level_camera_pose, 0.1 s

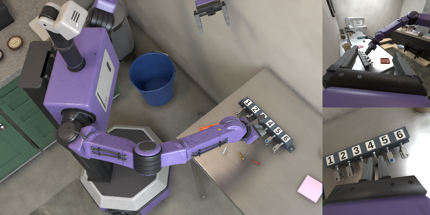R 151 1649 737, 55 78 29, 47 0 -88, 15. L 1 1410 1079, 16 7 -99, -97 18 -14, 94. Camera 2558, -13 88 46, 99 14 0
R538912434555578529547500412015 L500853520516507401403518486094

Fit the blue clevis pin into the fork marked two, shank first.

R538912434555578529547500412024
